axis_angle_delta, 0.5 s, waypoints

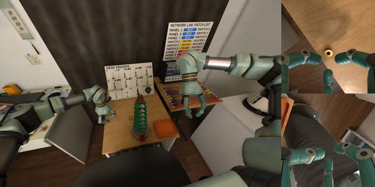R 307 -315 261, -59 1 -80, -80 3 59, 22, tips 0 -16 133, 18 10 147, -18 11 146. L 545 118 38, 0 0 -100, -1 -100 0, 27, tips 0 22 132, 19 -11 132, -19 -11 132. Base. Camera 108 -22 614, 73 -18 -66, -24 -97 0

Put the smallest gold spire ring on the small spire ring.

right position: 0.0 0.0 0.0; gripper: 2.2; thumb: 0.0 0.0 0.0; index: 0.0 0.0 0.1; middle: 0.0 -0.1 0.0
left position: 0.0 -0.1 -3.7; rotation: 0.86 0.51 -0.08 0.6; gripper: 2.7; thumb: 0.0 0.0 0.0; index: -0.1 0.1 0.0; middle: 0.1 0.1 0.0
base: 0.0 0.0 0.0
